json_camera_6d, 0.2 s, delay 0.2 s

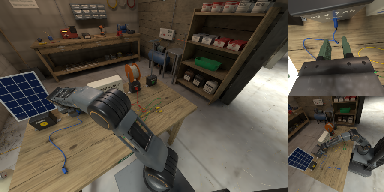R -444 88 614, -25 45 86, 81 -39 44, 32. Base. Camera 601, 0 -75 -66
{"arm": {"position": [-0.444, 0.088, 0.614], "rotation": [-0.528, -0.807, 0.265, 0.811, -0.386, 0.440], "gripper": 0.032}, "base": [0.000, 0.000, 0.000]}

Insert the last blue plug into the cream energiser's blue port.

{"arm": {"position": [-0.441, 0.117, 0.591], "rotation": [-0.786, -0.617, 0.051, 0.494, -0.576, 0.652], "gripper": 0.032}, "base": [0.000, 0.000, 0.000]}
